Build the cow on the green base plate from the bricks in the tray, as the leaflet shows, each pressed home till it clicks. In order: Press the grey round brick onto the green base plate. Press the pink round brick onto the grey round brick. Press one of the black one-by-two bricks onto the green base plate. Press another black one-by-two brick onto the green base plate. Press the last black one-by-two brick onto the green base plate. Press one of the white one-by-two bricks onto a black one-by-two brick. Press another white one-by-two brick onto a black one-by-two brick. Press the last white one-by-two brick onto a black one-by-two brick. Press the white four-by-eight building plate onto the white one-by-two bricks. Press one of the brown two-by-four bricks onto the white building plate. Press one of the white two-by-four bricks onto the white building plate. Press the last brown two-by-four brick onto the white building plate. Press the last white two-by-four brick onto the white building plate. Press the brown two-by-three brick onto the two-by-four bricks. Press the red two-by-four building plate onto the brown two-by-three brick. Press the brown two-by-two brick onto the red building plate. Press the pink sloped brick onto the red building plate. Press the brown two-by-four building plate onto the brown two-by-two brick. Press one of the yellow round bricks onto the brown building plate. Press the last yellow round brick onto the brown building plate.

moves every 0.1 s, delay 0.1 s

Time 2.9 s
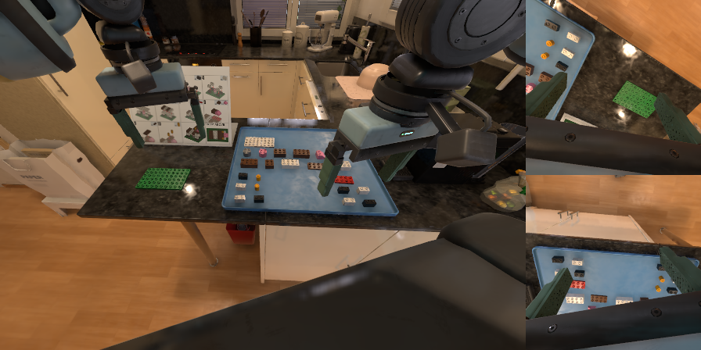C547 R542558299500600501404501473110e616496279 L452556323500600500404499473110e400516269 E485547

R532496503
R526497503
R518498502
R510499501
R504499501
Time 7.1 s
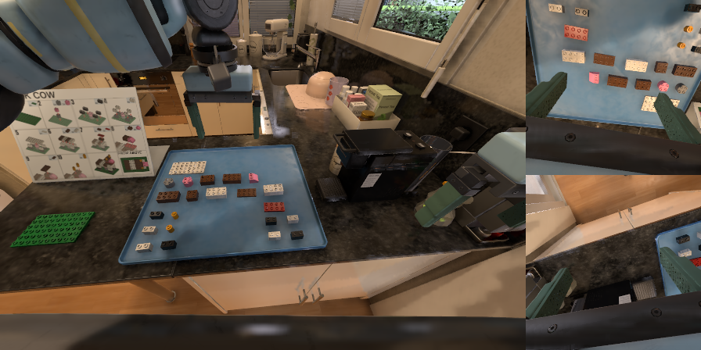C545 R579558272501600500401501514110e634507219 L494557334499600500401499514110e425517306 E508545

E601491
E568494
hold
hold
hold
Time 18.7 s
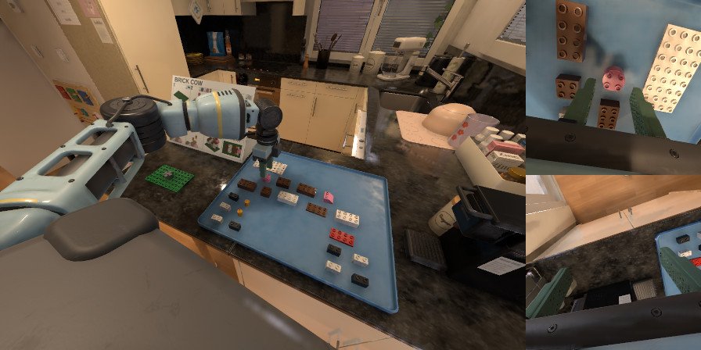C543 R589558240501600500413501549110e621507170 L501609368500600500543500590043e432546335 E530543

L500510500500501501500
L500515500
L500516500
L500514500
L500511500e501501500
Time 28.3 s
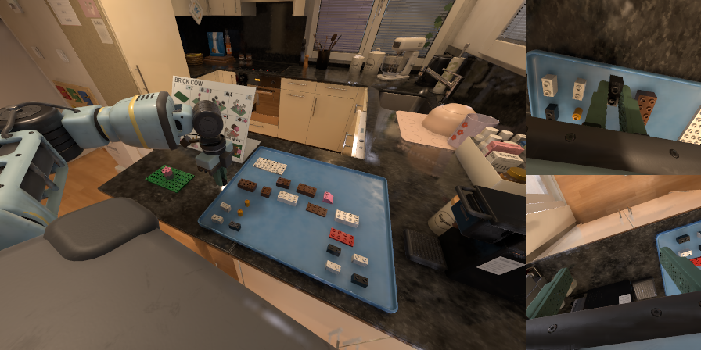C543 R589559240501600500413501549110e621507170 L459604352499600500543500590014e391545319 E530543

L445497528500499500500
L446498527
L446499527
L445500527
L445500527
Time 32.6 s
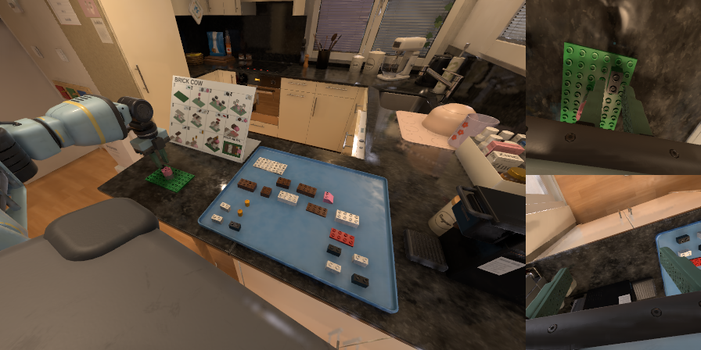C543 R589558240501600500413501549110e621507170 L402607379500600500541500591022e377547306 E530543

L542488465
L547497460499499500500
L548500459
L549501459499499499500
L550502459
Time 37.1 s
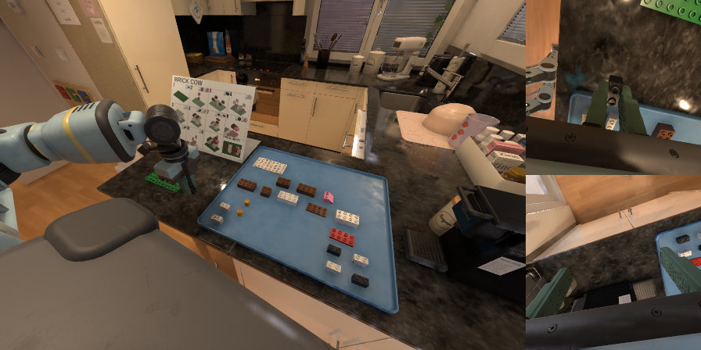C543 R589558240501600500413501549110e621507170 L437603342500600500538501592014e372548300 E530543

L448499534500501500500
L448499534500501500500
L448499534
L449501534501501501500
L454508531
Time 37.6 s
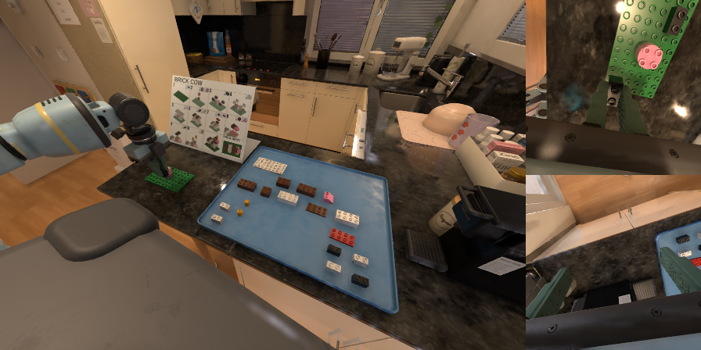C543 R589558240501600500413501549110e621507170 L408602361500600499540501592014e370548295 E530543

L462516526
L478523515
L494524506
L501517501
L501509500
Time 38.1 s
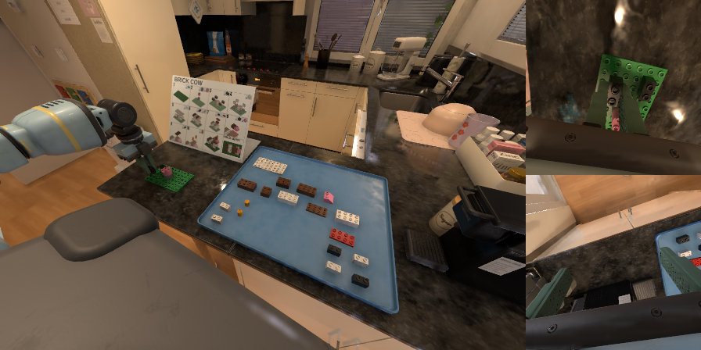C543 R589558240501600500413501549110e621507170 L395612369499600500541501591014e371549297 E530543

L501504500
L501502500
L501501500
hold
hold
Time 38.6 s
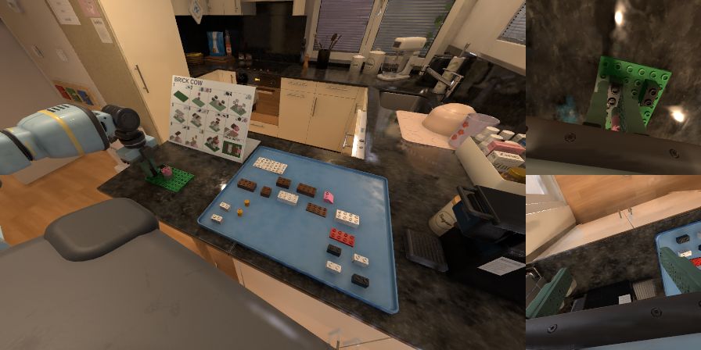C543 R589558240501600500413501549110e621507170 L395614369499600500540500591014e371549298 E530543

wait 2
L500502500
L500504501500501500500
L499505501
L499505500
L500506500
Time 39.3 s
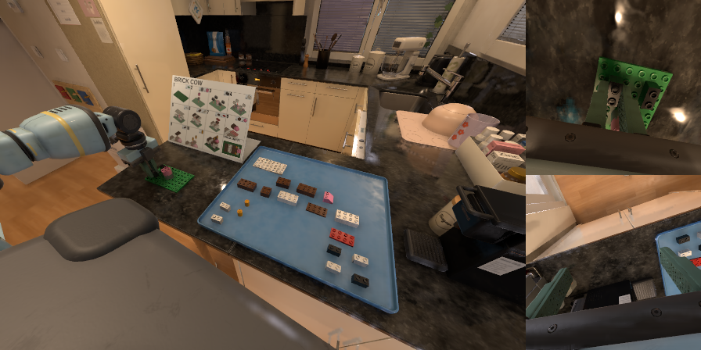C543 R589558240501600500413501549110e621507170 L395616369499600500541500591014e371549298 E530543

L501507500
L500508500
L500510500499500500500
L500511500
hold
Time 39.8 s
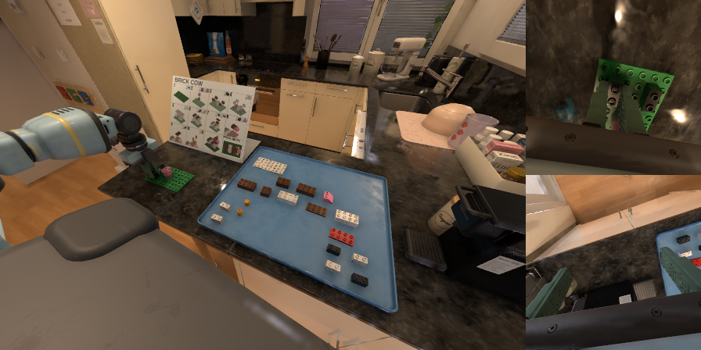C543 R589558240501600500413501549110e621507171 L394616370500600500541500591014e371549299 E530543

hold
L500505500
L500501500
L500498500500500500500
L500497500
L501497500
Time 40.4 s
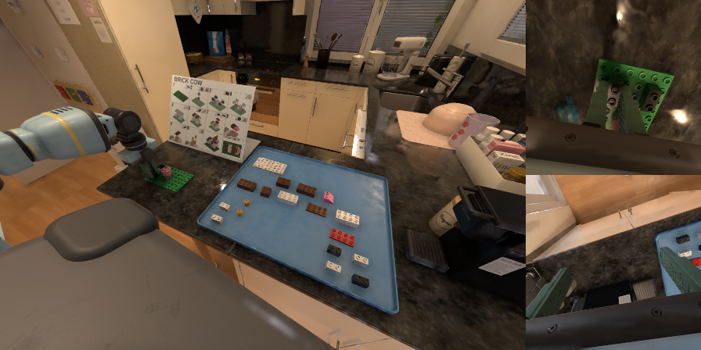C543 R589558240501600500413501549110e621507170 L395616369500600499541501591014e371549298 E530543

L501498500
hold
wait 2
L500501500
L500503500
L500505500
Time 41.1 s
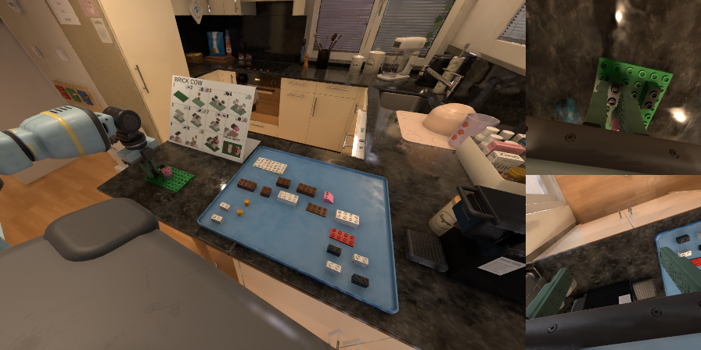C543 R589558240501600500413501549110e621507170 L395615370500600500541500591014e371549298 E530543

L500507500
L500507499
L500509499499500501500
hold
hold
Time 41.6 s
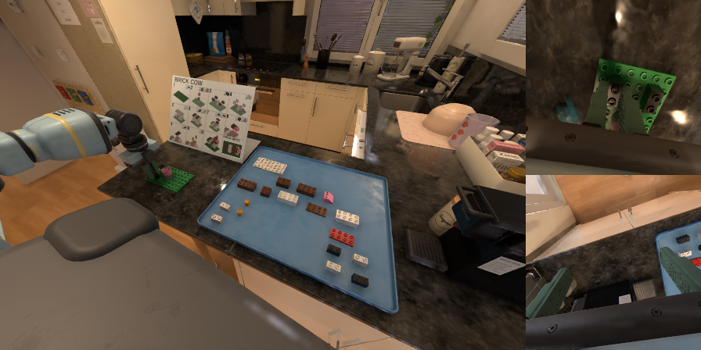C543 R589558240501600500413501549110e621507171 L395617370499600500541501591014e372549299 E530543

hold
L500504499
L500502500500500500500
L500501500
L500500500500500500510
L500500500500500500508
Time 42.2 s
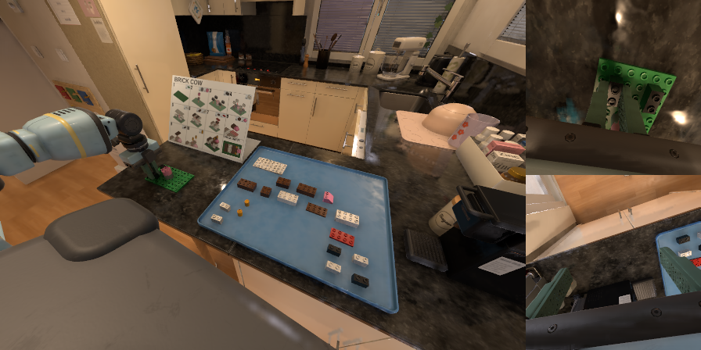C543 R589558240501600500413501549110e621507170 L395617370499600500541500591017e372549298 E530543

hold
hold
L500499499
L500491499
L501480499
L508469497
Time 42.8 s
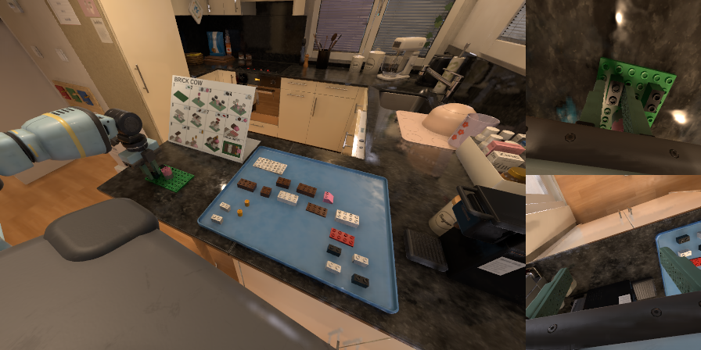C543 R589558240501600500413501549110e621507170 L395614369499600500541500591022e371549297 E530543

L518464492499500500505
L535474484
L550488477
L557496474500500499500
L557499474
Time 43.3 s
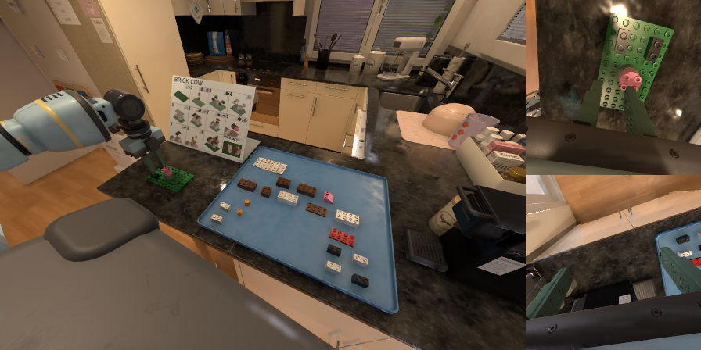C543 R589558240501600500413501549110e621507170 L412602362499600500541501591027e371548298 E530543

L557501473
L558501473
L557500473499501500500e519498524
L557501473e523498526
L557500474
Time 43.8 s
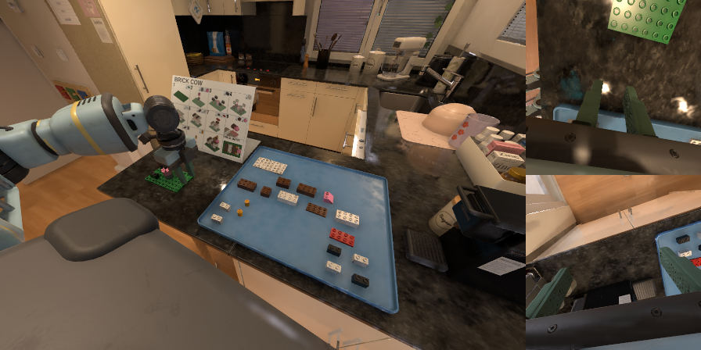C543 R589558240501600500413501549110e621507170 L444602347499600500542500591027e380547309 E530543

L557501473
L557499474
L557500473
L557500473e547498528
L557500473e550497525
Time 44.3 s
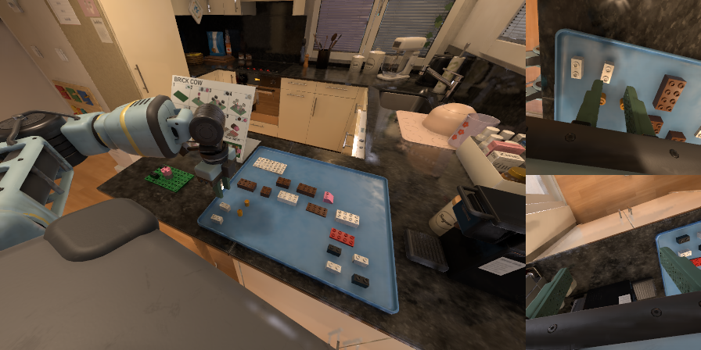C543 R589558240501600500413501549110e621507170 L475602333499600500542500591027e402548326 E530543

L556500474e555499522
L556501474e558501518
L556501473e560501514
L557499473e562499508
L556500473e562500503
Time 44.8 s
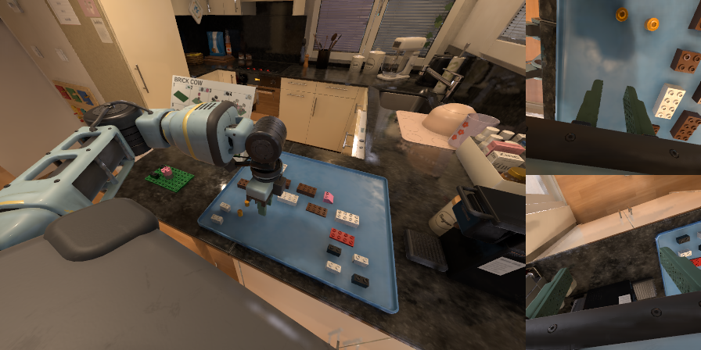C543 R589558240501600500413501549110e621507170 L506602319499600500542501591027e435548335 E530543

L557499473500501499500e561499498
L556501473
L555500474
L551505475
L544509479
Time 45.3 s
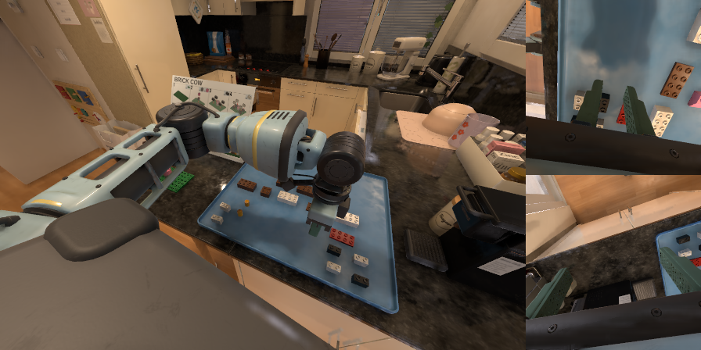C543 R589558240501600500413501549110e621507170 L537602305499600500542500591027e468549331 E530543

L530513486
L515514494
L505510499e504502498
L501504500
L500501500
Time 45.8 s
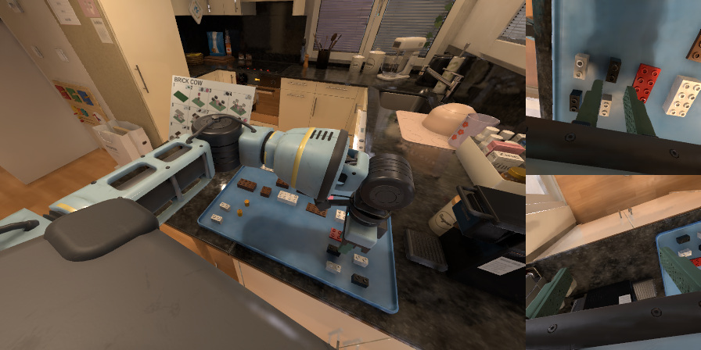C543 R589558240501600500413501549110e621507170 L548608300500600500542500591027e477551327 E530543

hold
hold
hold
L496501501
L493503501
L493506501
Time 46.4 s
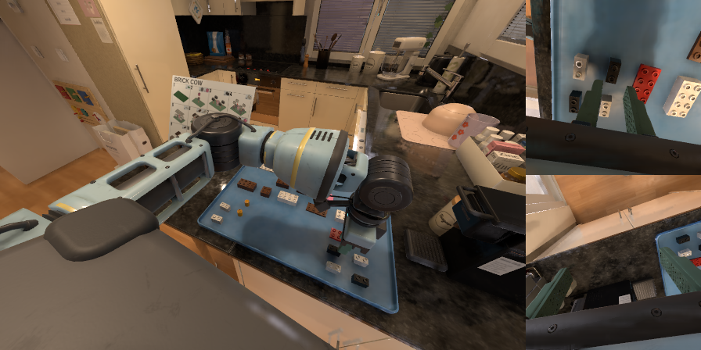C543 R589558240501600500413501549110e621507170 L547608300500600500542500591027e475551328 E530543

L494510501500500501500
L497514501
L499517500
L500515500
L500511500
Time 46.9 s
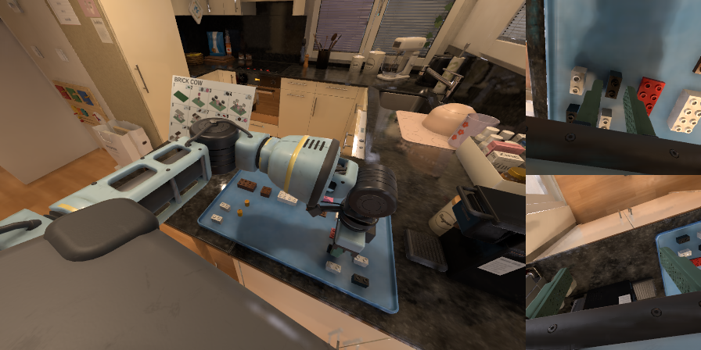C543 R589558240501600500413501549110e621507170 L545615300499600500542501591027e475555328 E530543

L500507500
L500503500501500500480
hold
L500500500
hold
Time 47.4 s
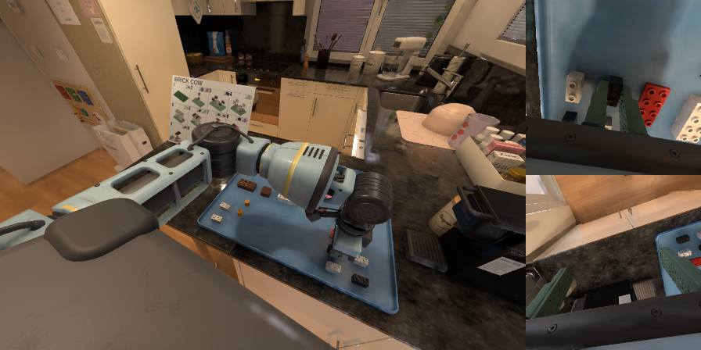C543 R589558240501600500413501549110e621507170 L545617300499600501542500591014e475556328 E530543

L500499500
L500490500
L498480501
L489471507
L476468514499500500500e475481511
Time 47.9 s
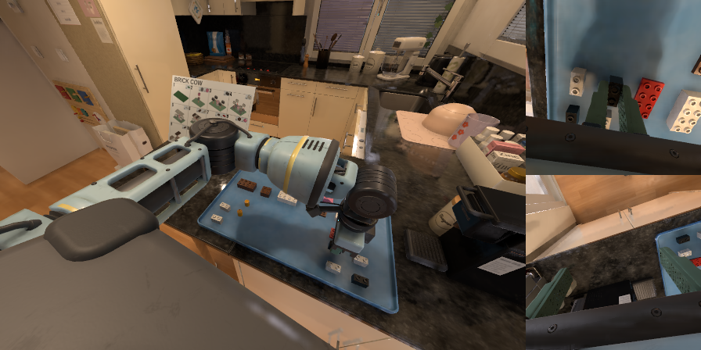C543 R589558240501600500413501549110e621507170 L543610302499600501542500591014e472552329 E530543

L462477522e458485515
L450490529e446493515
L446497532e440499512
L445499532e439499507
L446499532e439499502
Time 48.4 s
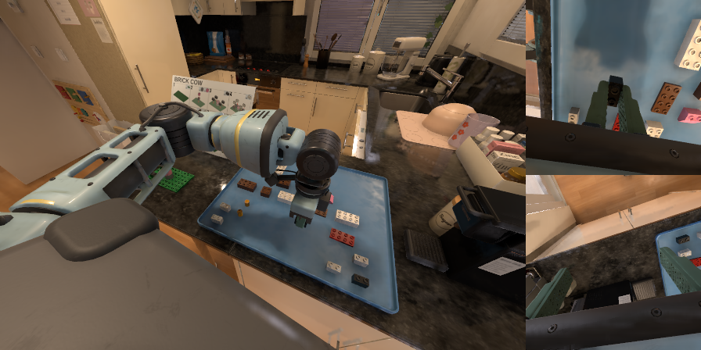C543 R589558240501600500413501549110e621507170 L517603316500600500542500591014e443548335 E530543

L446499532e439499497
L445499532500499500500e440499492
L445500532e442500488
L446499532e446500484
L446499533e451499481
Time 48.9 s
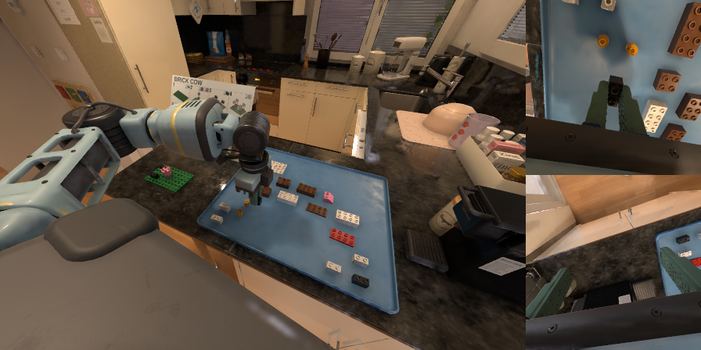C543 R589558240501600500413501549110e621507170 L487603333500600500542500591014e411548329 E530543

L446499532e454499478
L445500532e458500477
L445499532e462499476
L445500532
L446498532
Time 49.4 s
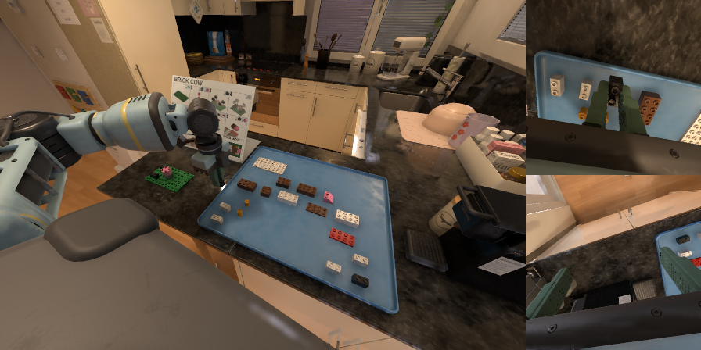C543 R589558240501600500413501549110e621507170 L457602350500600499542501591014e389548317 E530543

L445499532
L445499532
L446501531
L451508528
L459516524
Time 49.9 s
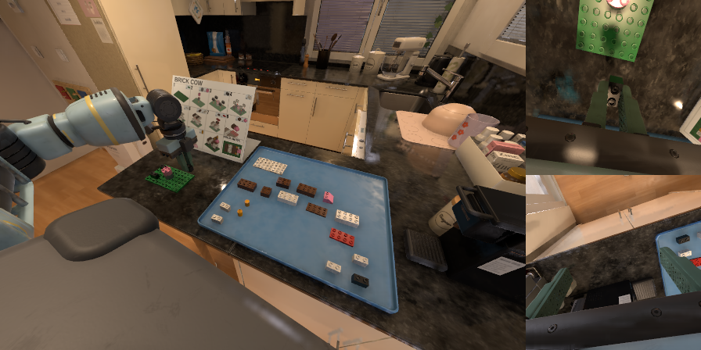C543 R589558240501600500413501549110e621507170 L428603367500600499542501591014e379549308 E530543

L476523514
L492525505
L500518501
L501509500
hold
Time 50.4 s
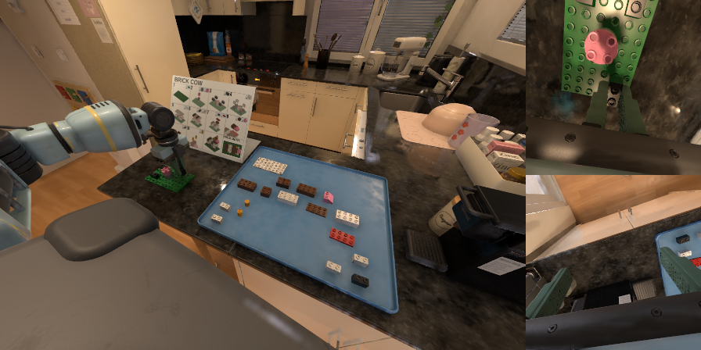C543 R589558240501600500413501549110e621507170 L421613371499600499542501591014e379550308 E530543

L501502499
hold
L500500500
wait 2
L499501501
L499503502
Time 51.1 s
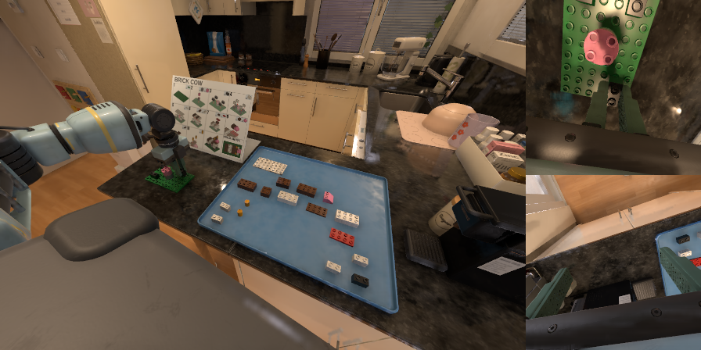C543 R589558240501600500413501549110e621507170 L421614370500600499542501591014e379550308 E530543

L499504501
L500503501
hold
hold
hold
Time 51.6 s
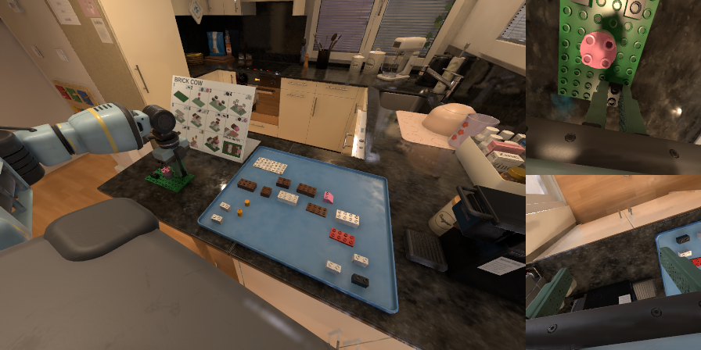C543 R589558240501600500413501549110e621507170 L421615371499600499542501591014e380551308 E530543

L500502499
L501504499
L501506500
L500507500
L500507500
L499508500500500501500
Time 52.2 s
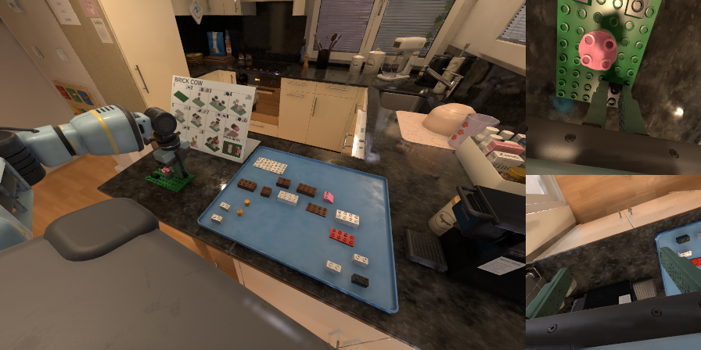C543 R589558240501600500413501549110e621507170 L421617371500600500542501591014e380551309 E530543

L499507500
hold
hold
L500504500
L500502500
L500501500500500500500
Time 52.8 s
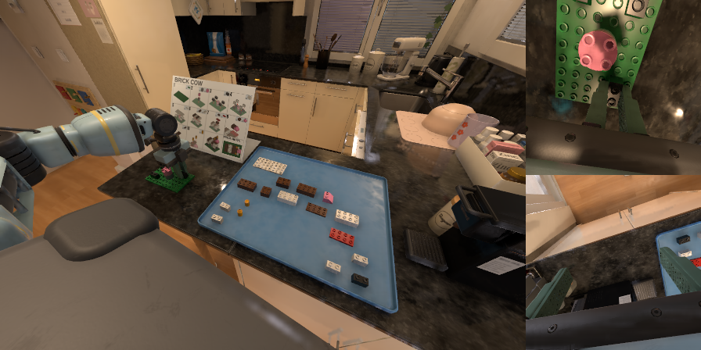C543 R589558240501600500413501549110e621507170 L421617371499600500542501591014e380551309 E530543

L500501500500500500510
L500501500500500500508
L500500500
hold
L500498500
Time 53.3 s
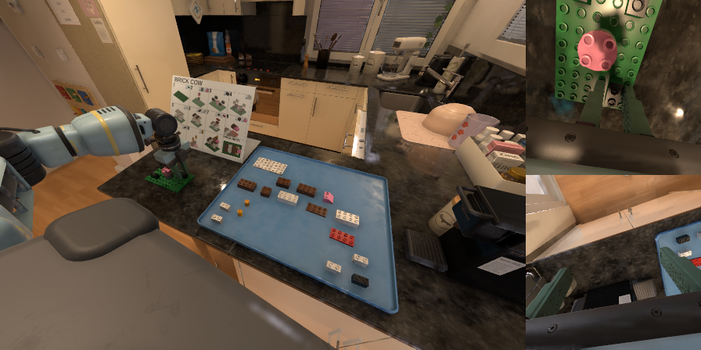C543 R589558240501600500413501549110e621507170 L421617371499600500542501591022e380551308 E530543

L500491500
L501481499
L506470496
L515464490500500500505
L530473480e501492502
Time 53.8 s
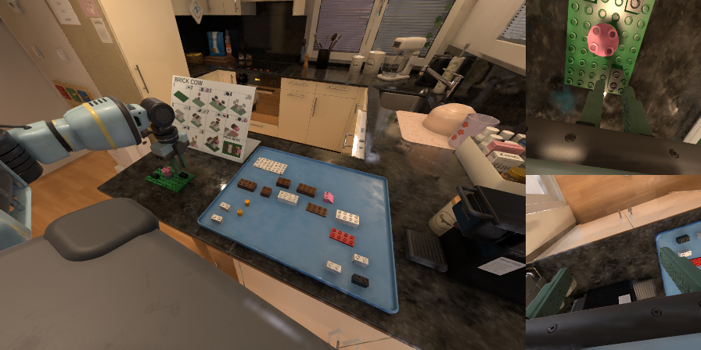C543 R589558240501600500413501549110e621507170 L425605369499600500542500591027e379549308 E530543

L544487471
L550495468499499500500
L551499467
L551501466500499499500
L551501466
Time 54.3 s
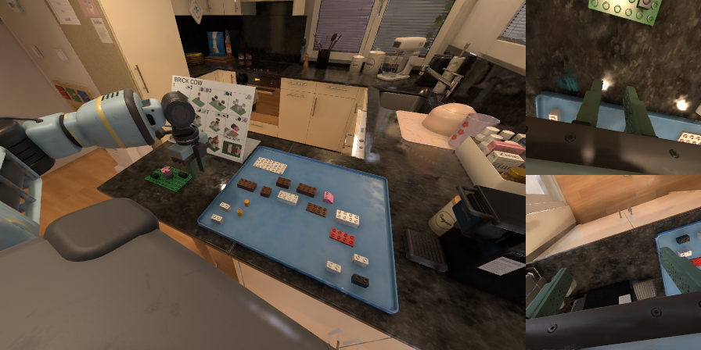C543 R589558240501600500413501549110e621507170 L451602352499600500540500591027e385548314 E530543

L551500466e527498521
L551500466499499500500e532497523
L551500467e535498523
L551500466e541500523
L551500466e545500522
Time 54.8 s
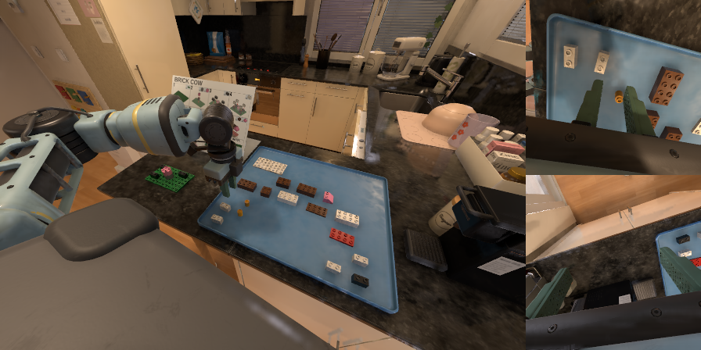C543 R589558240501600500413501549110e621507170 L479602334499600500539500592027e403548326 E530543

L551501466499499499500e549500520
L551500466e552500517
L551499466500499500500e557500513
L551500466500499500500e559500509
L551501466e560500504
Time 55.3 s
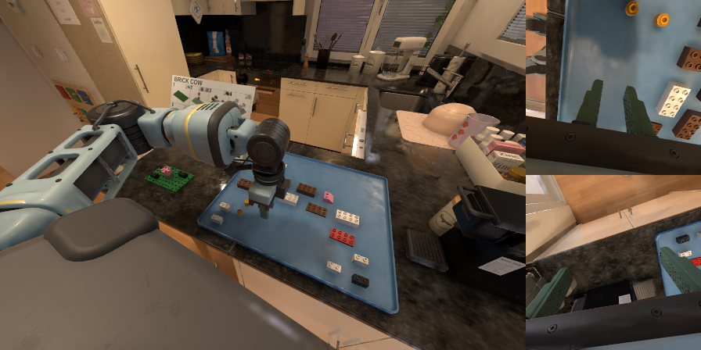C543 R589558240501600500413501549110e621507170 L507602316499600500538500593027e433547335 E530543

L550501467e560500500
L550499467500499499500e561499494
L550500466e559501490
L551499466500499499500e558500485
L550501466e556501481
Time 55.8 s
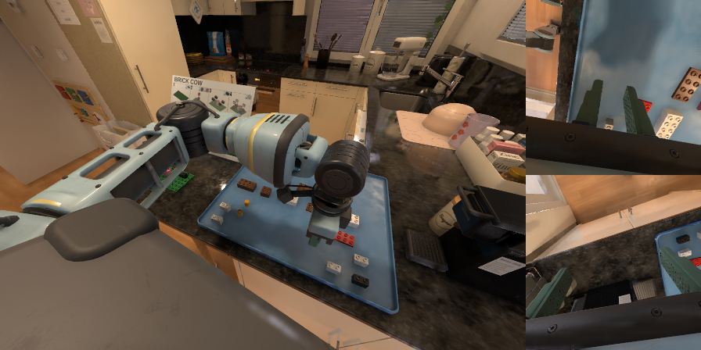C543 R589558240501600500413501549110e621507170 L535602298499600500536500593027e466547331 E530543

L550501467e554500477
L545505469e548502475
L539509474500499499500
L526513483
L512515492
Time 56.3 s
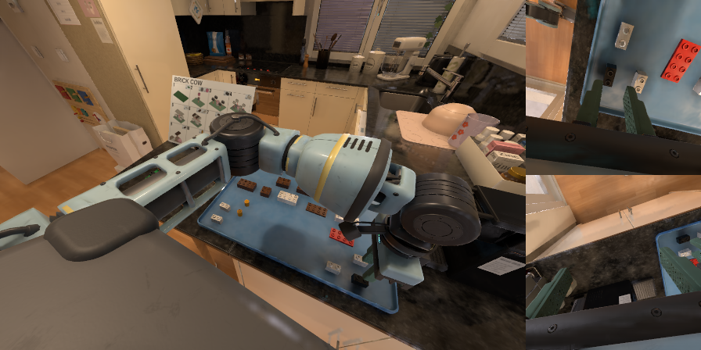C543 R589558240501600500413501549110e621507170 L557605283500600500535500594027e490549319 E530543

L504510499
L501504500
hold
hold
hold
hold
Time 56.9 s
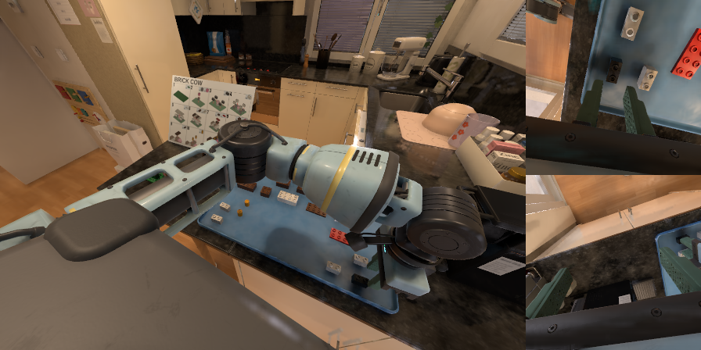C543 R589558240501600500413501549110e621507170 L558608282500600500535500594027e491551319 E530543

L496501501500500501500
L494502501500501501500
L493506501
L494510501500501501500
L497514501
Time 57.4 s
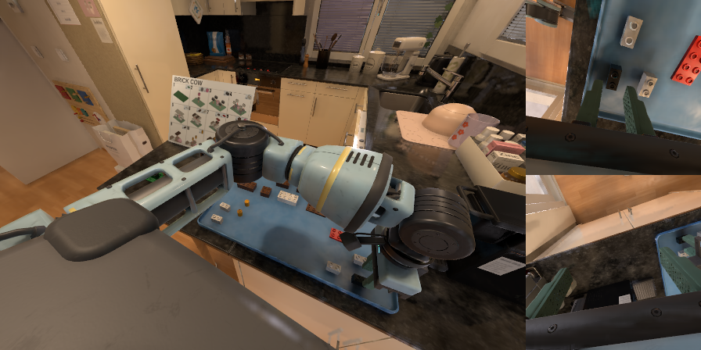C543 R589558240501600500413501549110e621507170 L556610283499600500537501593027e489552320 E530543

L499516501
L500515500
L500511500
L500507500
L500503500500500499480
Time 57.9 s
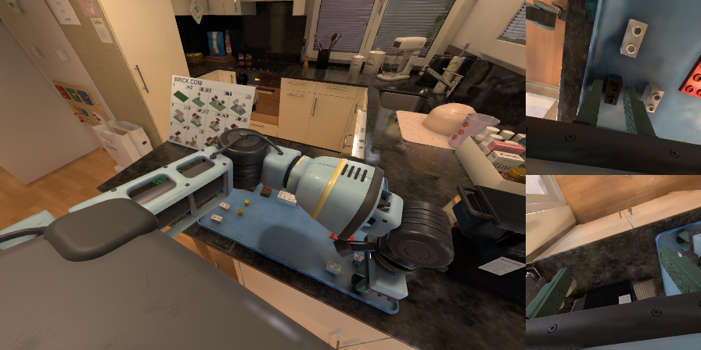C543 R589558240501600500413501549110e621507170 L555617283498600500537501593027e489556319 E530543

hold
hold
hold
hold
hold
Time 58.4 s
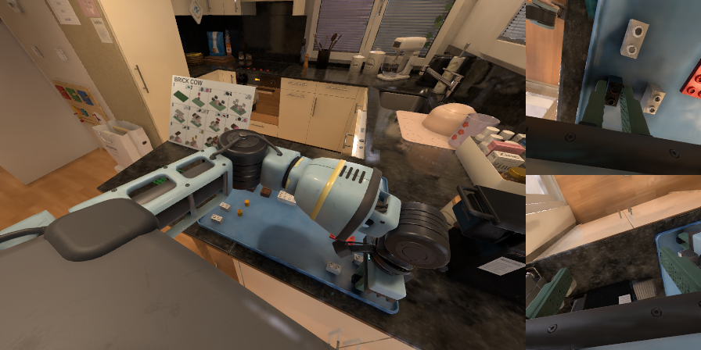C543 R589558240501600500413501549110e621507170 L555617283499600500537501593014e489556320 E530543

hold
hold
L500498500
L500490500
L498480501
L488472507e490481508
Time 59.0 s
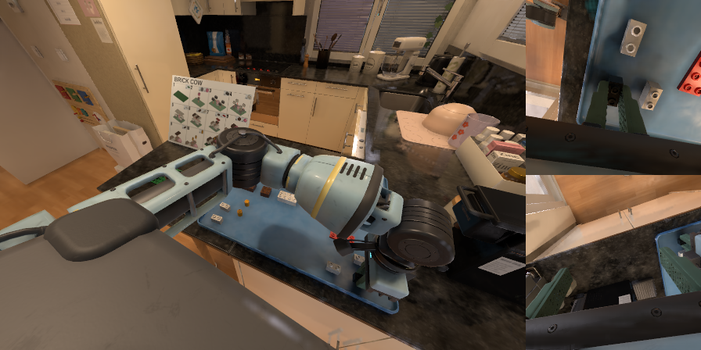C543 R589558240501600500413501549110e621507170 L555613283499600500537500593014e489554320 E530543

L475469514
L460477522500501501500
L449491529
L445497533
L444499532e437498520
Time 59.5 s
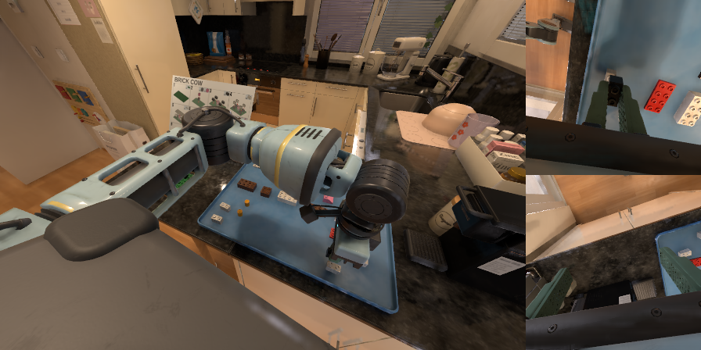C543 R589558240501600500413501549110e621507170 L533603296499600500537500593014e466548331 E530543

L444500532500501500500e435497514
L444500532e433498509
L444500532e433500503
L444500532e433500497
L444499532500501501500e434499490
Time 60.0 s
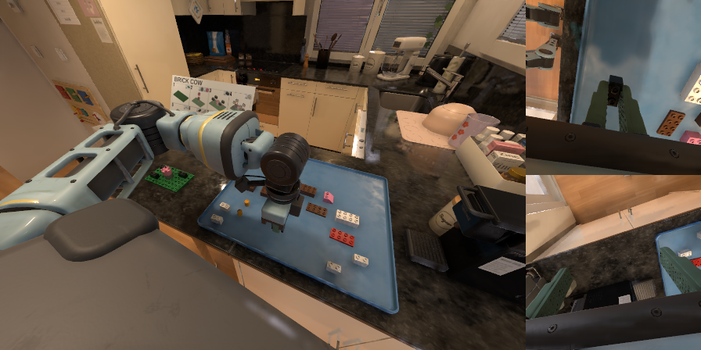C543 R589558240501600500413501549110e621507170 L502603312500600500538500592014e429547334 E530543

L444500532e435500485
L444499533e437499479
L444500532500500500500e441500474
L445498532
L444500532500501500500
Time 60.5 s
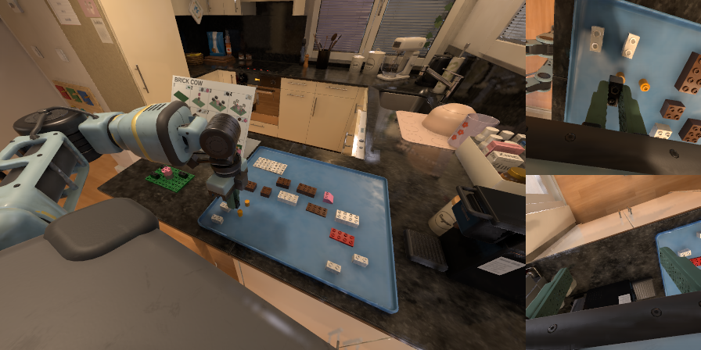C543 R589558240501600500413501549110e621507170 L471603329500600500539501592014e396548322 E530543

L444499532
L445499532
L445500532
L444500532501501501500
L444499532
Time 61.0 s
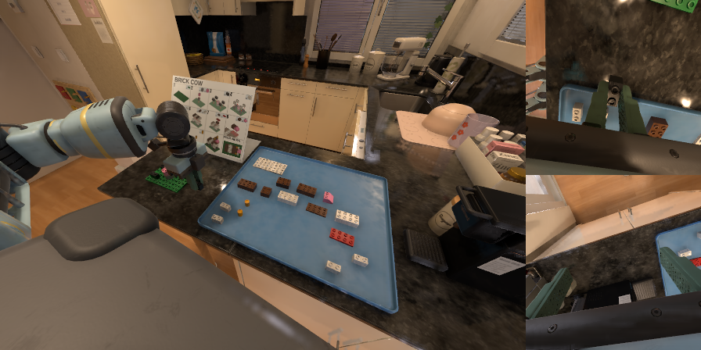C543 R589558240501600500413501549110e621507170 L441602347500600499540501591014e377548305 E530543

L445500531
L449508529
L457516525
L475523514
L492524505
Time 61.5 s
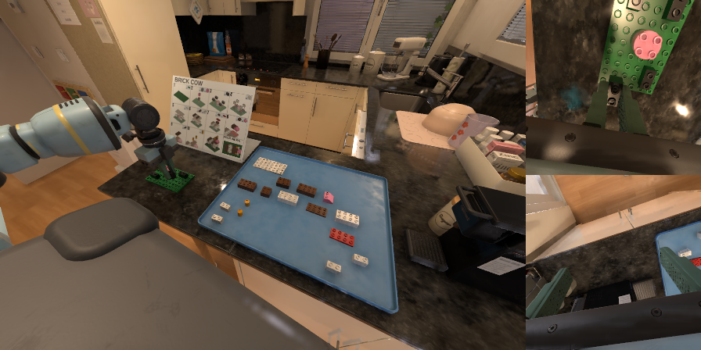C543 R589558240501600500413501549110e621507170 L417608360500600499541501591014e372548298 E530543

L500518501
L501509500500501500500
L501504500
hold
hold
